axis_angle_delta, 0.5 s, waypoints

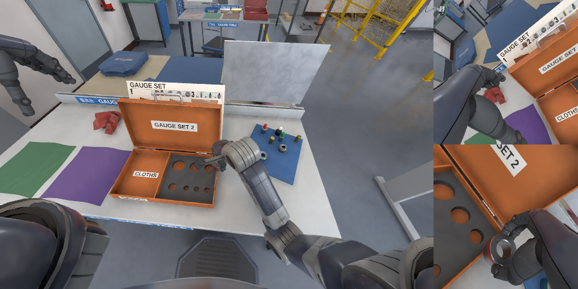R 414 24 101, 0 0 -100, 92 39 0, 47, tips 15 16 124, 24 77 125, 6 77 125, -10 42 56, -22 42 51. L 368 400 413, 0 0 -100, -100 0 0, 96, tips 15 12 123, 21 -106 124, 4 -106 125, -13 -107 122, -28 -104 102. Base. Head 5 52. Camera 107 9 606, 61 5 -79, 9 -100 0

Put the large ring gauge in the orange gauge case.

right position: 1.3 16.6 -1.9; rotation: 0.18 0.28 0.94 0.8; gripper: 3.2; thumb: 0.2 2.3 -0.5; index: -0.1 -1.2 -0.2; middle: 0.0 -1.2 -0.3; ring: 0.0 0.0 0.0; little: 0.0 0.0 0.0
left position: 0.0 0.0 0.0; rotation: 0.49 -0.87 -0.02 0.1
base: 0.0 0.0 0.0
